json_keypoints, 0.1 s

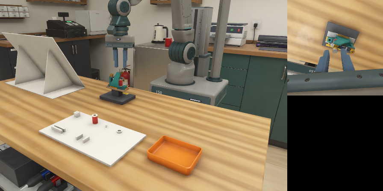R 412 -129 162, 0 0 -100, 38 -92 0, 25. Base. Camera 1090 413 353, -79 -50 -36, -54 84 1
{"arm": {"points": [411.9, -128.2, 281.8, 403.4, -107.8, 161.7, 420.8, -149.7, 161.9]}, "base": [0.0, 0.0, 0.000]}

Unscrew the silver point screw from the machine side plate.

{"arm": {"points": [412.0, -128.2, 268.7, 403.4, -107.8, 148.6, 420.8, -149.6, 148.8]}}
